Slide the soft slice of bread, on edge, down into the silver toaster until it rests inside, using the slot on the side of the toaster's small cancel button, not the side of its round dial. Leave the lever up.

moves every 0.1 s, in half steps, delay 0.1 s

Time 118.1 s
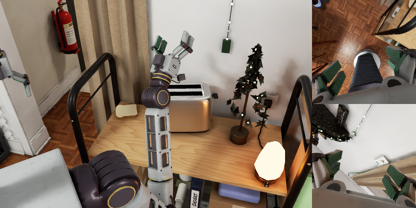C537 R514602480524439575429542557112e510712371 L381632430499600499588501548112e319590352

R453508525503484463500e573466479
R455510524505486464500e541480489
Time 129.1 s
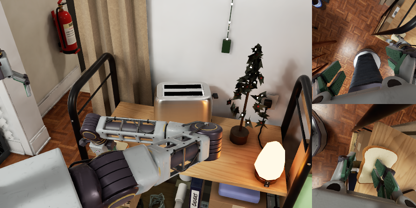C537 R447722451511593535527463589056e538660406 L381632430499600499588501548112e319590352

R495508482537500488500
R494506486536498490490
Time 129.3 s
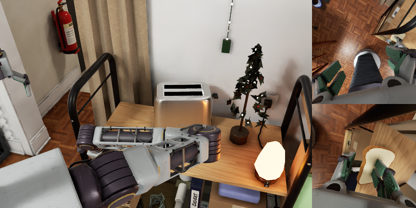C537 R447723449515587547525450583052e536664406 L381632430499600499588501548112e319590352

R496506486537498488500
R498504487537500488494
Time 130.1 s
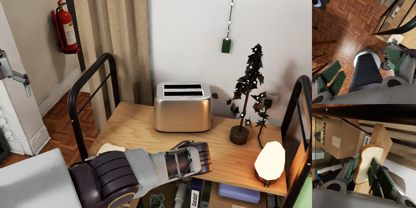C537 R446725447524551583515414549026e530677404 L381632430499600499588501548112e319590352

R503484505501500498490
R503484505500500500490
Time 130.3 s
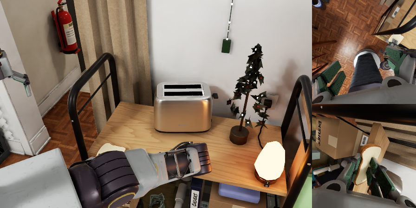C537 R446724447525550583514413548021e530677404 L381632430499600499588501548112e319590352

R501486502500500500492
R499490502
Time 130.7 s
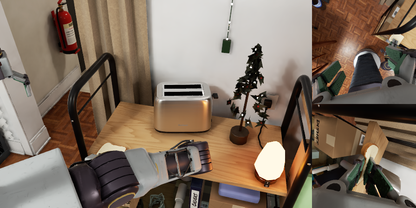C537 R446722448525550583514413548009e531676404 L381632430499600499588501548112e319590352

hold
hold
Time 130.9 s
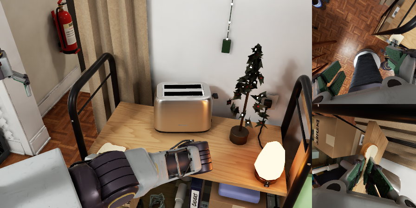C537 R446722448525550583514413548009e531676404 L381632430499600499588501548112e319590352

R501478504
R503458511
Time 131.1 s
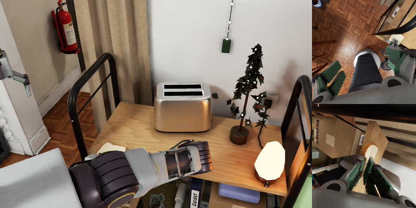C537 R446721448525550583514413548009e531675405 L381632430499600499588501548112e319590352

R508448523496500501500
R510446535491500503500
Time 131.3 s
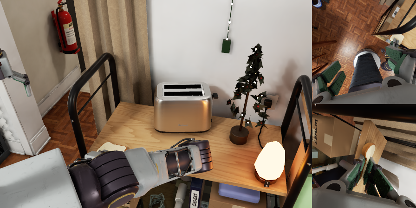C537 R447717450525550583514414548009e532672405 L381632430499600499588501548112e319590352

R514438548486498504500
R518434556484496504500
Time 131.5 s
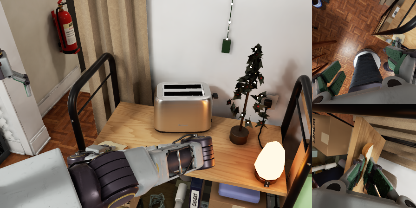C537 R448711454524554581515416552009e535667406 L381632430499600499588501548112e319590352

R526424558482496503500
R533416550480496502500
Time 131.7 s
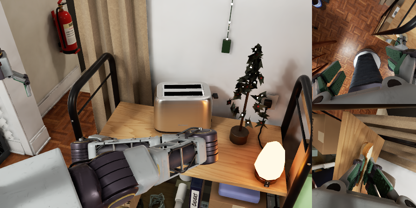C537 R450704461522559578515419557009e538658407 L381632430499600499588501548112e319590352

R538410539480496502500
R542408527480494504500
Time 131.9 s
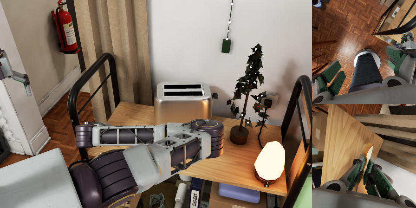C537 R454695466520565573515424563008e542649406 L381632430499600499588501548112e319590352

R546408520480494504500
R549406517478494504500
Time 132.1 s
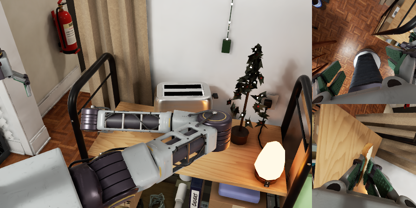C537 R459686469518571569514429569008e546637402 L381632430499600499588501548112e319590352

R549408517478494504500e526422458
R550408520480494504500e522440456
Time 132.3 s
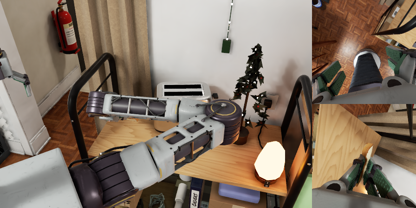C537 R464677471516576563513435575008e549627397 L381632430499600499588501548112e319590352

R554410521480494504500
R557414519480494504500
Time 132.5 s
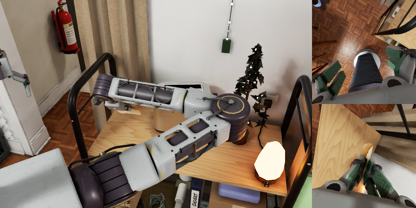C537 R470668473513581558513441580008e552622392 L381632430499600499588501548112e319590352

R564422522480494504500
R572430526480494504500
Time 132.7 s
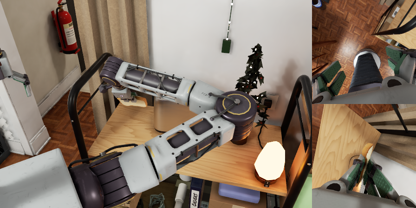C537 R476659476510585552512447584008e553618388 L381632430499600499588501548112e319590352

R579442528480494502500
R584454532480494502500
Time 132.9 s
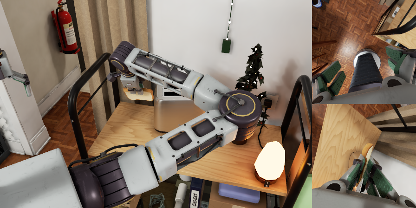C537 R484652479508589545511454588008e554616385 L381632430499600499588501548112e319590352

R590468534480494504500
R594480535482494505500
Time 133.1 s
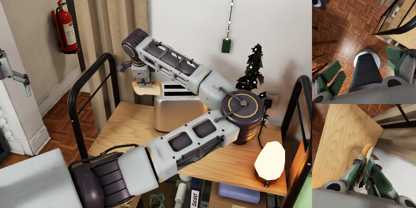C537 R493648482506592538509461592008e554616385 L381632430499600499588501548112e319590352

R596492536482494503500
R594500533484494504500
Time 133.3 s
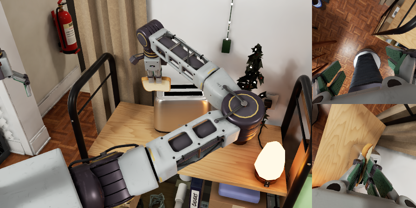C537 R503647486503595532507468594008e554616385 L381632430499600499588501548112e319590352

R594504535489494501500
R592504534496494499500
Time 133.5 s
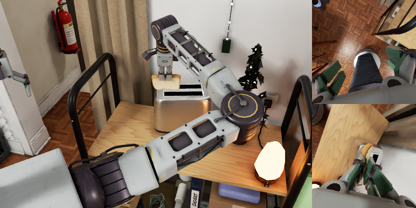C537 R514647490500596526506474596008e553617386 L381632430499600499588501548112e319590352

R573504527
R553502518503498497500
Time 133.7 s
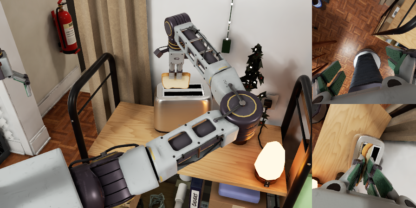C537 R523648494500597525504475597008e553617386 L381632430499600499588501548112e319590352

R527498508
hold
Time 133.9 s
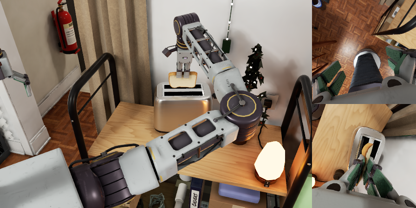C537 R528649496500597526503474597008e553617386 L381632430499600499588501548112e319590352

hold
hold
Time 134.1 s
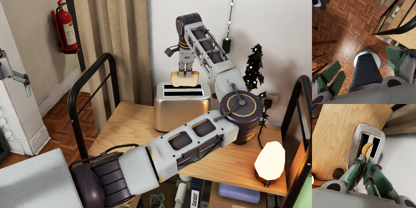C537 R528649496500597526503474597008e553617386 L381632430499600499588501548112e319590352

hold
hold
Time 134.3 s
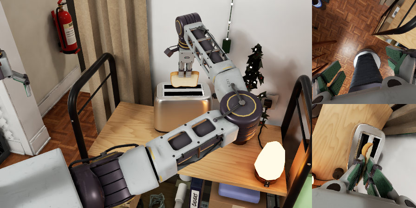C537 R528649496501597526503474597008e553617386 L381632430499600499588501548112e319590352

R499506498490500499500
R499516498477500499500
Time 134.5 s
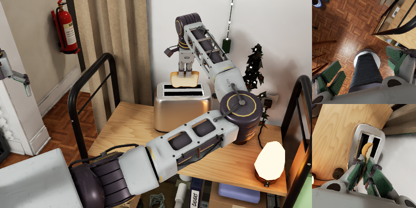C537 R529649496501597525503474597008e553618388 L381632430499600499588501548112e319590352

R499526498473500500500
R499532498477500501500
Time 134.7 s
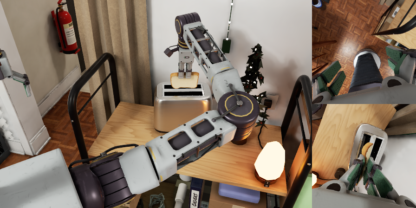C537 R528651496501599516503484599008e550624395 L381632430499600499588501548112e319590352

R499534498483500501500
R499534496490500499500
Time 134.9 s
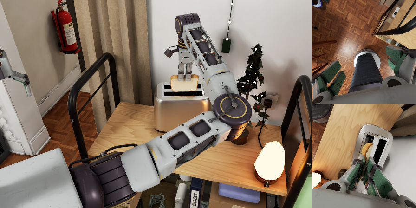C537 R528655497500600508503492600008e549629398 L381632431499600499588501548112e319590352

R501536498492500498500
R499538502490500499500
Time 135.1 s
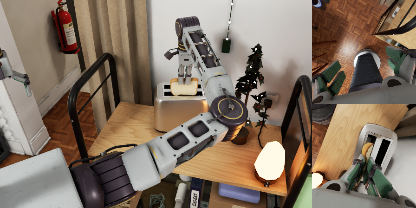C537 R529659497500600505503495600008e548630399 L381632430499600499588501548112e319590352

R498540506487500500500
R498540508487500500500
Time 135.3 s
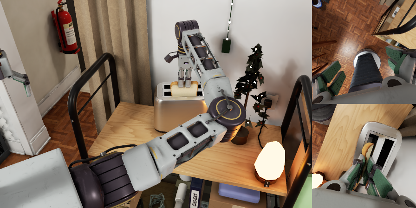C537 R528663498500600500503500600008e546635403 L381632430499600499588501548112e319590352

R498538506490500499500
R499532502492500500500
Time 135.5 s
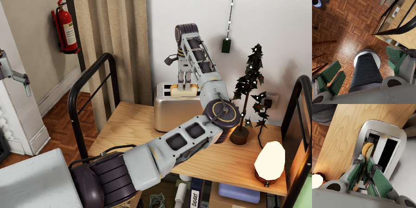C537 R528668499500600496503504600008e543639406 L381632431499600499588501548112e319590352

R501518498
hold
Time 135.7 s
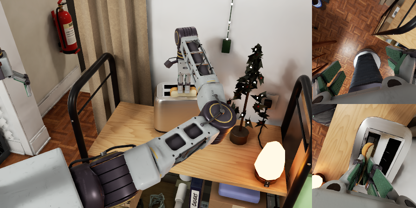C537 R529672500500600493503507600008e542640407 L381632430499600499588501548112e319590352

R499496496501500498500
hold
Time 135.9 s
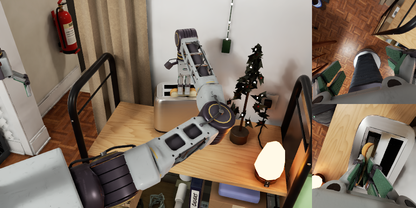C537 R529672499500600493503507600008e542640407 L381632430499600499588501548112e319590352

hold
hold
